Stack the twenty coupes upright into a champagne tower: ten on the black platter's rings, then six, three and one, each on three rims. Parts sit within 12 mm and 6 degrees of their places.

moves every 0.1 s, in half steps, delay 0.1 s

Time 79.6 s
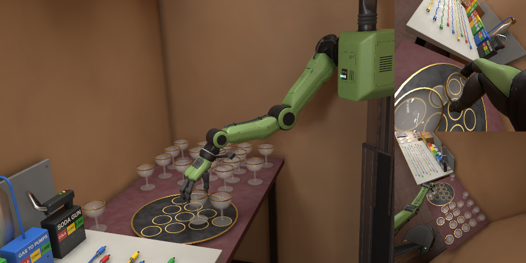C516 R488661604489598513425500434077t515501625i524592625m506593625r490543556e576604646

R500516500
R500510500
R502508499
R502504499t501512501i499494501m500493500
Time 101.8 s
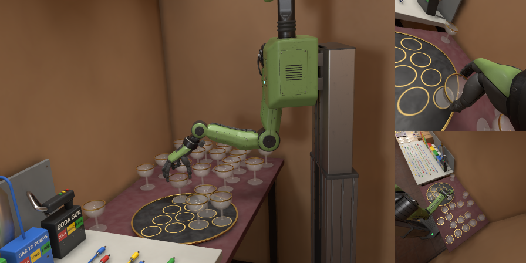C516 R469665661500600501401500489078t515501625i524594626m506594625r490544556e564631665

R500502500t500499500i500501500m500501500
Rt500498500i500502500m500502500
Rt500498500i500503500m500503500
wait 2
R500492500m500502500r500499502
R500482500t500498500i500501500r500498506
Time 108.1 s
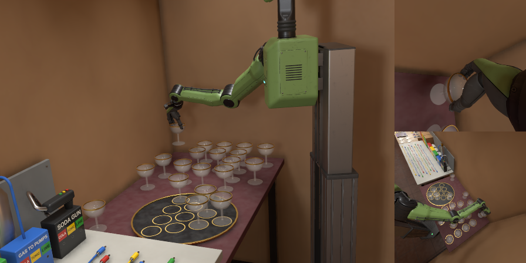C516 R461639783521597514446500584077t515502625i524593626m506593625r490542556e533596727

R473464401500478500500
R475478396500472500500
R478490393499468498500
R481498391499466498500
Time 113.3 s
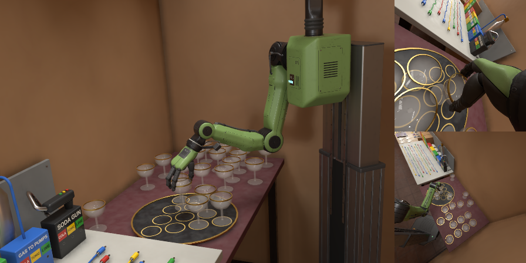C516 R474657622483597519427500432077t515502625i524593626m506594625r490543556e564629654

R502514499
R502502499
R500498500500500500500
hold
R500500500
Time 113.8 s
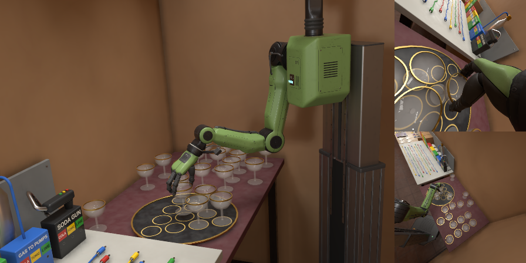C516 R474659621482597519427500432077t515502625i524593626m506594625r490543556e565629654

R502506499501498502500
R502514499502496503500
R502518499
R503518501
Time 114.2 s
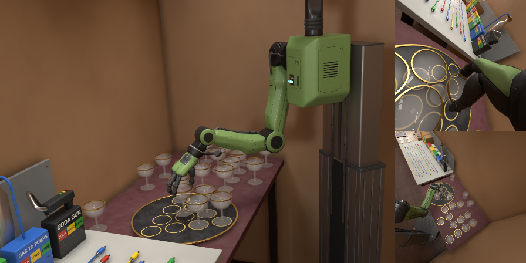C516 R474661621481596520428500430077t515502625i524593626m506594625r490543556e566629654

R500516500
R500512500
R500506500
R500504500t500511501i500495501m500492500
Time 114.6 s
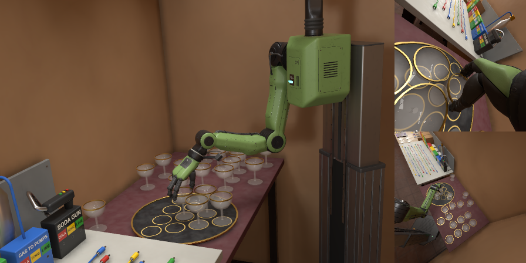C516 R474665621481596520428500431077t515502625i524593626m506594625r490543556e566629655

R500504500t500504500i500498500m500497500
Rt500499500i500501500m500501500
Rt500498500i500502500m500502500
R500500500t500498500i500504500m500503500
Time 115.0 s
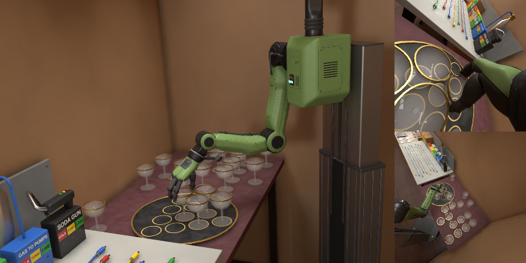C516 R474665621481596520428500431080t515500625i524594626m506595625r490543556e567630655

hold
Ri500501500m500502500
R500498500
R500492500i500499500
R500482500
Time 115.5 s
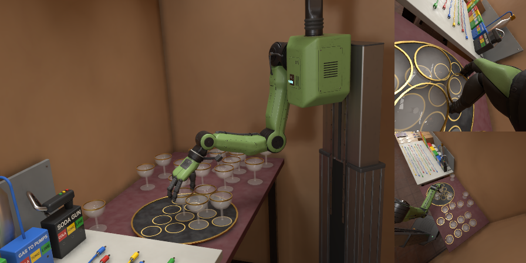C516 R474665621481596520428500431084t515498625i524597626m506597625r490543556e567630655

R500464500500498500500
R497448502t500497500i500502500m500504500r500499501
R487432513500504500500t500496500i500504500r500498505
R474426526499512498500t500496500r500497506
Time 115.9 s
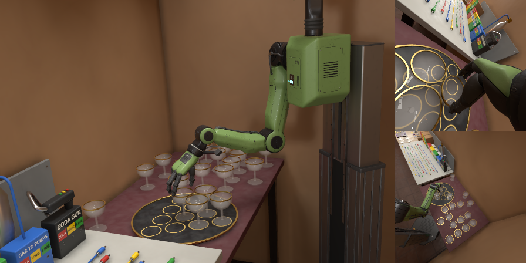C516 R474658621480596520428500430085t515497625i524597626m506598626r490543556e565629654

R460438537498522497500i499502500r500498507
R450460548494530494500t500499500r500499505
R449480553492536495500r500500504
R450492555492538495500t500499500
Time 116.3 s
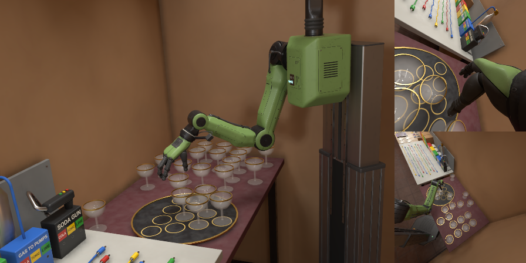C516 R466645629485597520419500442093t515493625i524601626m506601625r490540563e554626658

R452502556492536495500
R454506555491536496500
R455510556492536498500
R457512560492536498500
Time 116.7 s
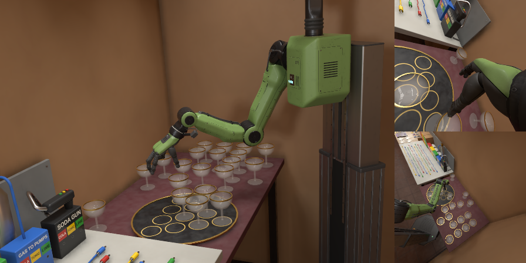C516 R456645640494598517406500466093t515493624i523601626m506601625r490540566e545623666

R458512562490536499500
R461512562490536499500
R462512564491536501500
R463512566491536501500
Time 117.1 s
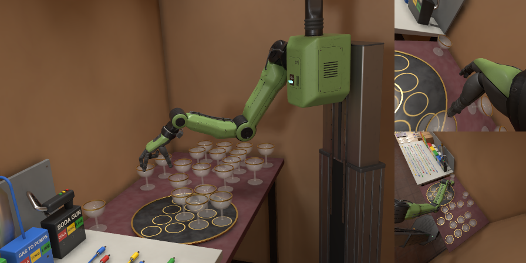C516 R447648653500599510400500493094t515492624i523601626m506601625r490540566e539619673

R466512566491536501500
R467512568489536502500
R468512570490536504500
R470512573490536504500
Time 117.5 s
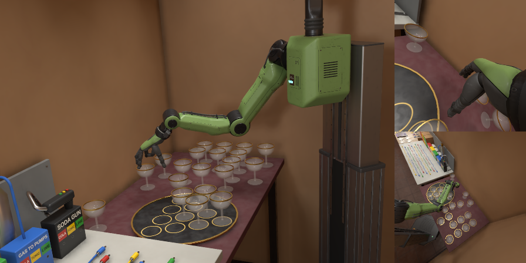C516 R440651667501600503402500520094t515492624i523601626m506601625r490540566e534615679

R472514576490536504500
R473514578492536505500
R476514579490536506500
R477512580491534508500
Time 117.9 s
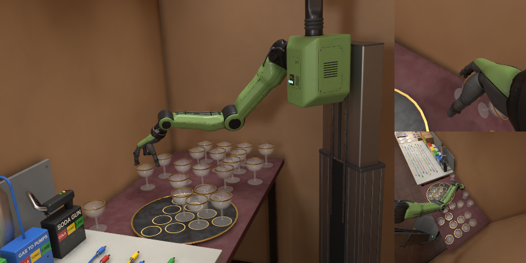C516 R433654682498600496411500546094t515492624i523601626m506601625r490540566e530610685

R480512581493532507500
R483512574494526506500
R490510556497518502500
R496504535
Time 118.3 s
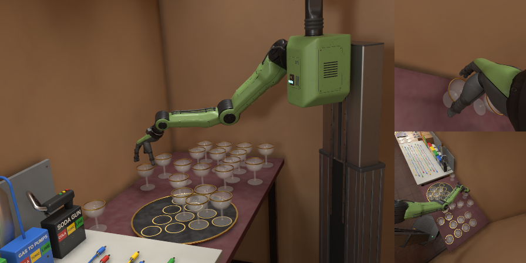C516 R428657698492599490424500566094t515492624i523601626m506601625r490540566e525605689

R500500514500502500500
R500498504
hold
R501500502500500500500
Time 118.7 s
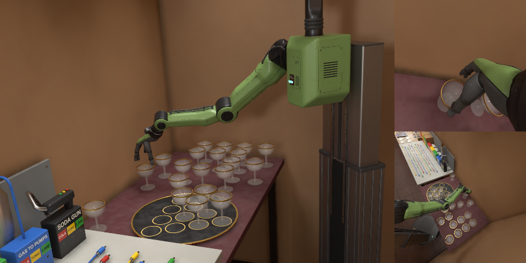C516 R427658703491599490427500569094t515492624i523601626m506601625r490540566e524603690

R500502500
R500512500500498500500
R502522499500496500500
R502528499500496500500
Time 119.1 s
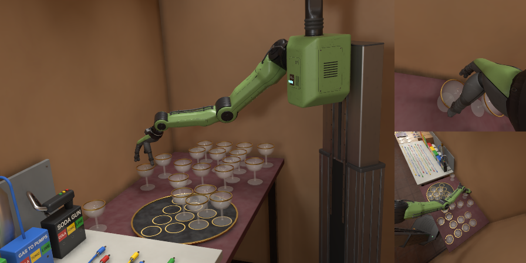C516 R427660703491599490427500568094t515492624i523601626m506601625r490540566e524603690

R500528500500496500500t500504500i500499499m500496500
R500524500500496500500t500511500i500491499m500488500
R500520500500496500500t500511500i500491499
R500514500t500510500i500490500m500490500
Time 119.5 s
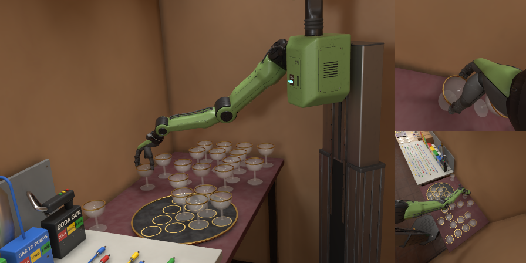C516 R427665703492599490425500566081t515499625i523595625m506594626r490540566e523603689

R502508499t500503501i500501501m500501500
R502506499t500510502i500499501m500498500r500500498
Rt500517501i499495501m500495499r500500497
Rt500516501i499492501m500493500
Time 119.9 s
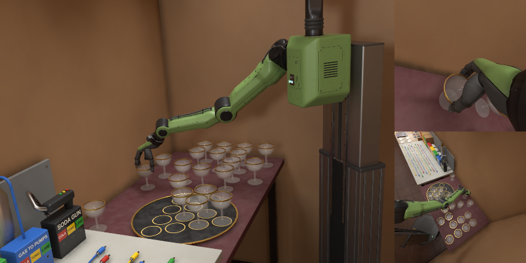C516 R427667703492599490424500565078t515501625i524595626m506594625r490540565e523603688

Rt500516500i499491500m500491499r500500497
R499500503r500500497
R499494503
R500482500500502500500r500500497
R499464498501504502500
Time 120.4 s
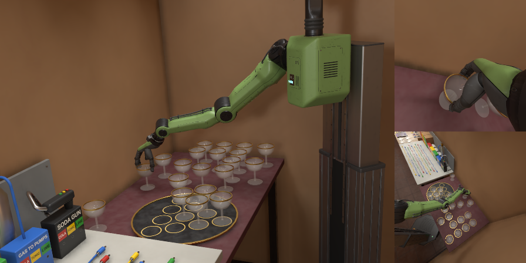C516 R427667703492599490424500565076t515502625i524593625m506593625r490540560e523603688

R502448499500508500500
R503428493500510500500r500501498
R507412484500510500500
R516414466500504500500
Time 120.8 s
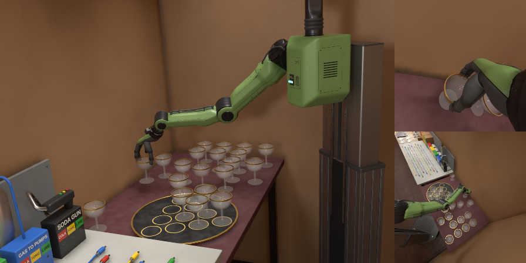C516 R428656703491599491428500569076t515502625i524593625m506593625r490541558e525603691

R527424445500496500500r500501499
R538444424500490500500
R547460414500484500500
R554470409499478498500
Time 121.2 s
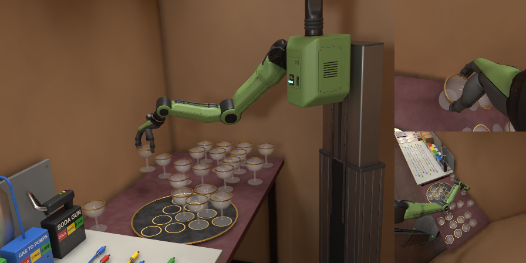C516 R433640692490599491427499568076t515502625i524593625m506593625r490542556e528607692

R559474409499476498500
R564476413499474498500
R569476414499472498500
R573478417499472498500
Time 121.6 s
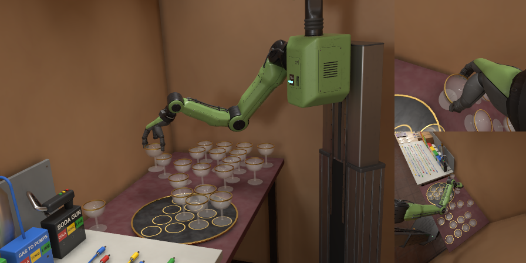C516 R446634674492599490417499555076t515502625i524593625m506593625r490542556e536614688

R575478420499472498500
R578480425500470500500
R580484428500468500500
R582500432499468498500
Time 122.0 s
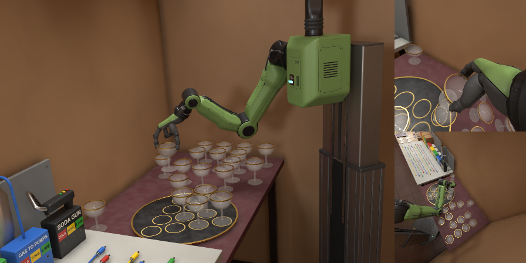C516 R462629658495599488407499537076t515502625i524593625m506593625r490542556e544621683

R579518438499468498500
R566542454499472498500
R548562468500478500500
R528584480499484498500
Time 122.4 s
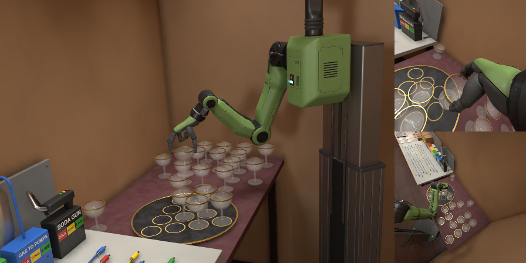C516 R479632646497599488401499515076t515502625i524593625m506593625r490542556e558627677

R512596490499490498500
R504592495500494500500
R502576499500496500500
R502552499500496500500
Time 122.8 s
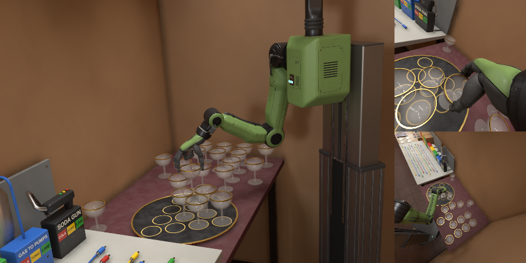C516 R483651644499599487400500506076t515502625i524593625m506593625r490542556e570630677

R502532499
R500514500
hold
hold
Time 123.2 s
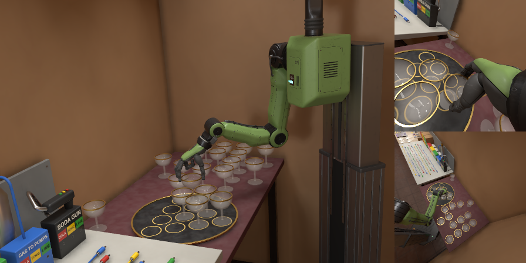C516 R483659644500599487400500505076t515502625i524593625m506593625r490542556e573631677

hold
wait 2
R499498498
hold
R500498500
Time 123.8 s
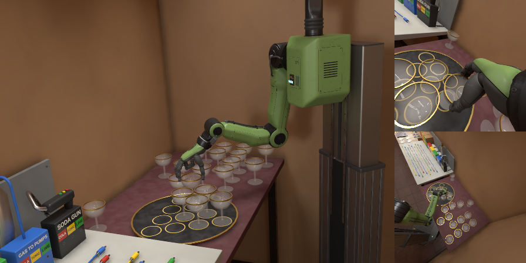C516 R483659644499599487400500505076t515502625i524593625m506593625r490542556e573631677

hold
hold
R501508497501496502500
R502516496503494501500
R502520496
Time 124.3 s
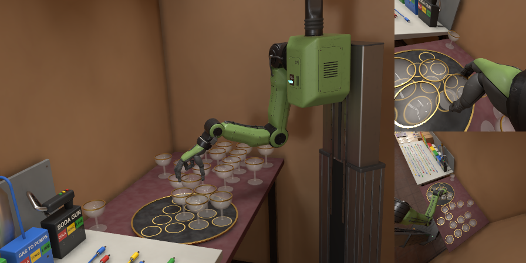C516 R483660643499599488400500503076t515502625i524593625m506593625r490542556e573631677

R501518497500498500500
R500516500500498500500
R500510500
R501508502
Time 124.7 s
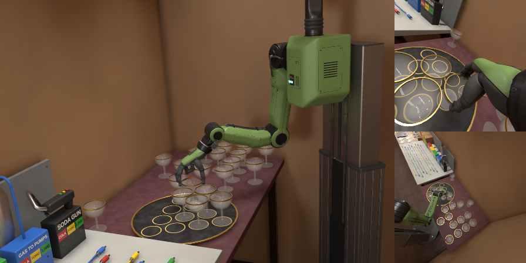C516 R483664643500599488400500501076t515502625i524593625m506593625r490542556e574631677

R500506500t501512501i499494501m501494500r500501500
Rt500504500i500498500m500498500
R500500500t500499500i500501500m500501500r500499500
Rt500498500i500502500m500502500r500499500
Rt500497500i500503500m500503500
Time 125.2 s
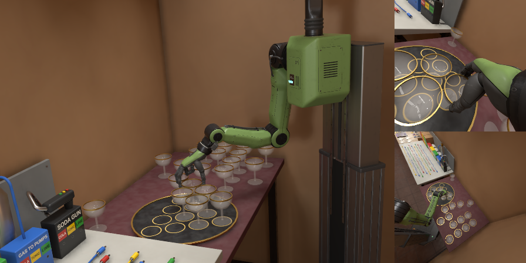C516 R483665643500599488400500501079t515500625i524594625m506594625r490542556e575631677

Rt500496500i500504500m500504500
Rt500498500
Rt500499500i500502500m500503500r500499503
Rt500499500r500499505
R500502500r500498506
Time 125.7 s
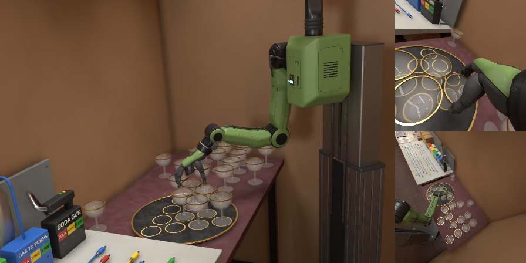C516 R483665643500599488400500501087t515496625i524599625m506598625r490542557e575631677

Rr500499506
Rr500500505
R502500499
hold
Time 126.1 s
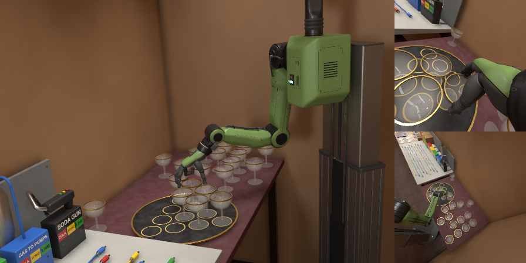C516 R483666643500599488400500501089t515495625i524599625m506599625r490540564e575631677

hold
R500492500
R500484500
R500470500
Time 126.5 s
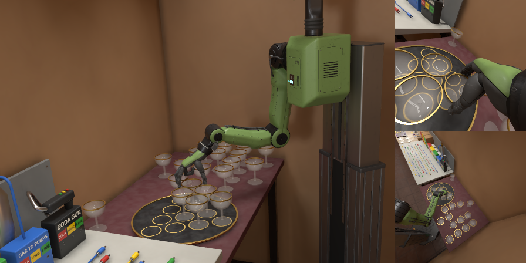C516 R483665643500599488400500501089t515495625i524599625m506599625r490540566e575631677

R499456503500502500500t500497500i500502500m500502500
R496442509500506500500
R491440520500512500500
R482454539503516498500
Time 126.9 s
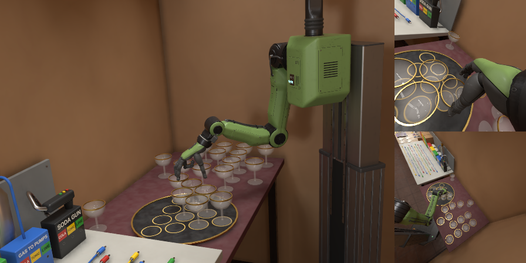C516 R483656644499599489400499504093t515492624i524601625m506600625r490540566e572631677

R474474561506520499500
R466492581511524498500
R461504593512524497500
R459508597514524496500
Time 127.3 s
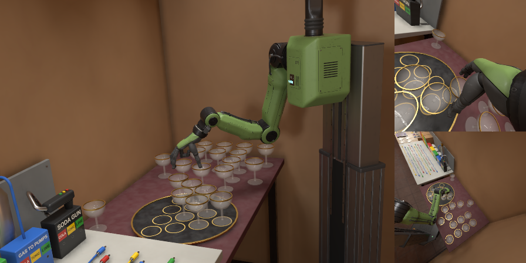C516 R478650656499600493402500518094t515492624i524601625m506601625r490540566e565628686

R459510597514524496500
R459510597514524496500
R459508597514524496500
R459508597514522496500
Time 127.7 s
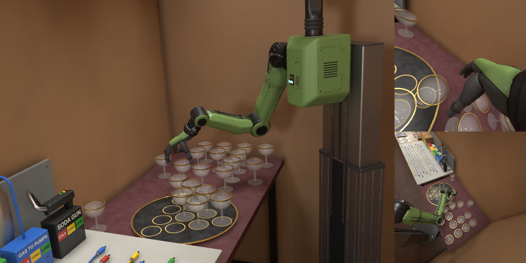C516 R469652677502600503407500536094t515492624i524601625m506601625r490540566e557622696

R459508597513520494500
R459508597513518494500
R460508598513514494500
R462510597513510494500
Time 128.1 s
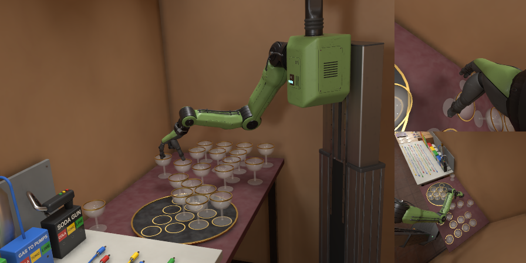C516 R460654698507599512413500550094t515492624i524601625m506601625r490540566e548616702

R462510597513506494500
R461508595512500493500
R461508593512496493500
R468506581510494496500
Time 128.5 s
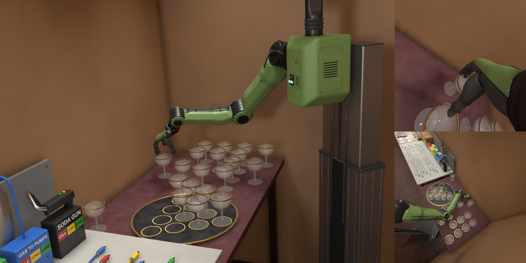C516 R451657719513597520416500554094t515492624i524601625m506601625r490540566e540609705

R475504565508496497500
R484502546
R491502527
R496500512
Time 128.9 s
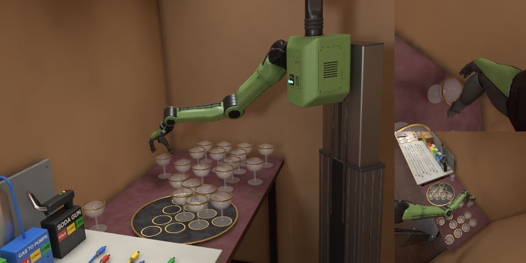C516 R445658733516595525415500552094t515492624i524601625m506601625r490540566e533603705

hold
hold
hold
R502512499500496500500
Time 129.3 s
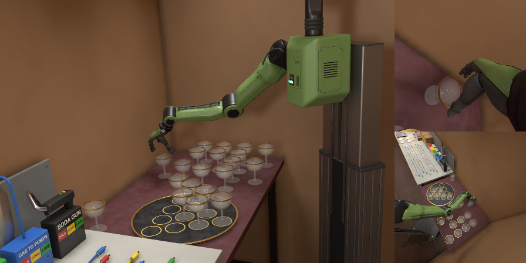C516 R445658735515595526415500552094t515492624i524601625m506601625r490540566e532603705

R502526499500494500500
R503532498500494500500
R501528497500492500500t500504500i500495500m500495500
R501524497500494500500t500512500i500487500m500487500
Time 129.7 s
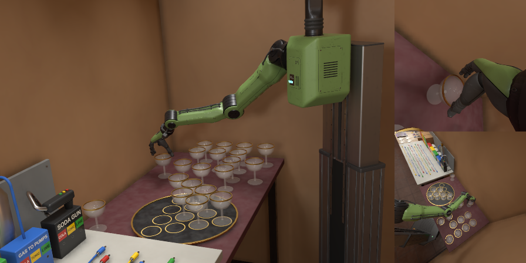C516 R445663735514595526412500548094t515492624i524601625m506601625r490540566e532604705

R499518498500496500500i500488500
R500512500500496500500t500510500i500495500m500495500
R502510499t500505501i500500501m500499500
Rt501512502i499497501m500496500r500500497
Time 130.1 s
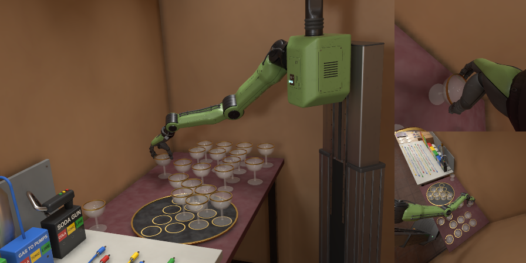C516 R445666735513595527411500545079t515499624i524592625m506593625r490540566e532604704

Rt501517502i499492501m500491500
Rr500500497
Rt500517500i499491500m500490499r500500497
hold
R500496500r500500497
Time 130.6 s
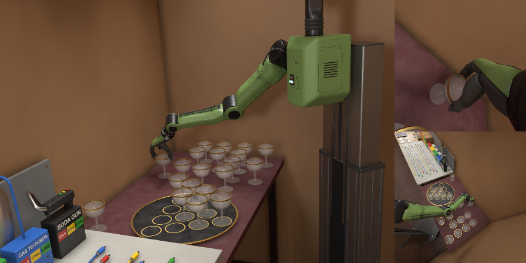C516 R445667735514595527411500545077t515501625i524592626m506593625r490541561e532604703

R500486500500504500500m501491500r500500497
R498468497500506500500
R496454486500506500500t500517501r500501497
R494452464500498500500
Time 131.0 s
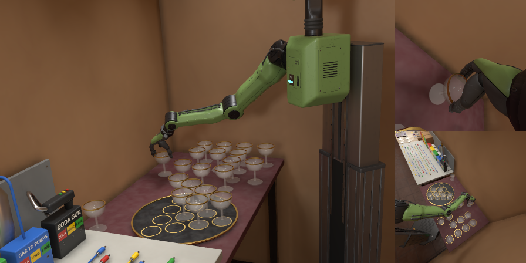C516 R445663734515595526412500548077t515500625i524591625m506593625r490541558e532604704

R491460440500488500500
R488476418500478500500r500501499
R488490401500468500500
R490498393500464500500
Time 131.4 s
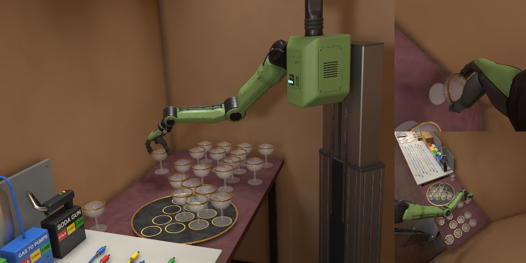C516 R443656720511595528407500538077t515500625i524591625m506593625r490542556e534606702

R491498392500464500500
R494498393500464500500
R495500390500464500500
R499500390500464500500
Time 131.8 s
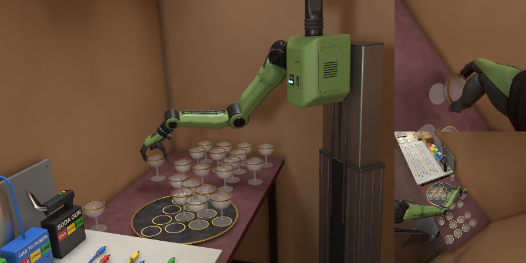C516 R441655697503595530401500511077t515500625i524591625m506593625r490542556e536612695

R502498390500466500500
R505498391500466500500
R506498390500466500500
R511498389500466500500
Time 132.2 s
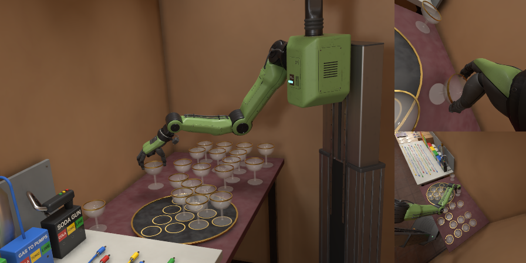C516 R441655674495595530401500484077t515500625i524591625m506593625r490542556e537616684

R514498390500468500500
R515500392500468500500
R517498392500468500500
R522498392500468500500
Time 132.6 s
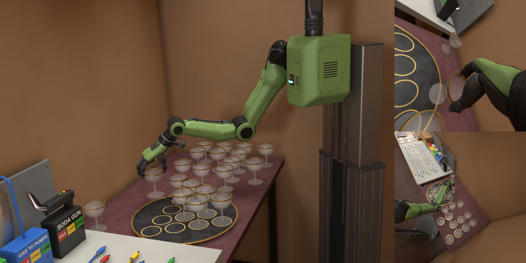C516 R444655651488595528408500460077t515500625i524591625m506593625r490542556e539620672

R525498392500468500500
R525498397498470501500
R525498404498472501500
R523508424499478498500
